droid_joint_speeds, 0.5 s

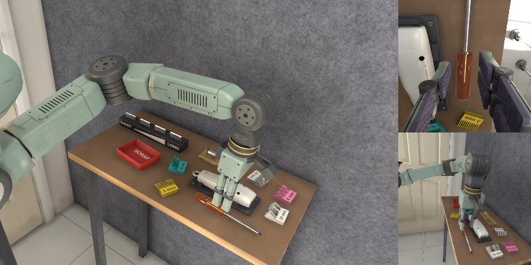R joints 20 106 84 92 73 101 -1, 435 -472 868, 3 8 -100, -92 38 0, 34. Torso joints 542. Camera -137 -468 1406, 83 12 -55, 20 -98 9

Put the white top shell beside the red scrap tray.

[-0.12, -0.05, -0.02, -0.22, 0.08, -0.06, 0.30, 0.55, 0.000]
